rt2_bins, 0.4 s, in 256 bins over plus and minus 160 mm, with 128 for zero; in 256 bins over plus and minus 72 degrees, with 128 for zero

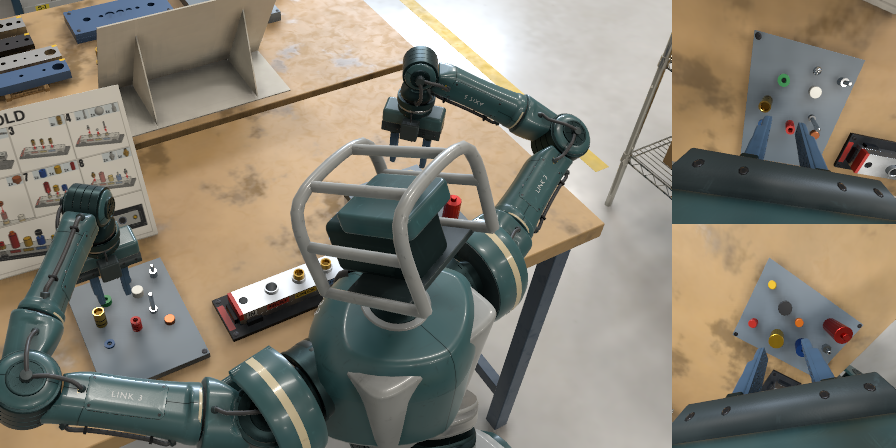R 341 -341 146, 0 0 -100, -83 -55 0, 48. L 440 257 94, 0 -1 -100, -20 -98 1, 34. Base. Camera -429 535 1138, 52 -47 -72, -64 -76 3

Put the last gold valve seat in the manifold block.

0 128 128 128 128 128 128 144 138 149 111 128 128 128 177 128 128 128
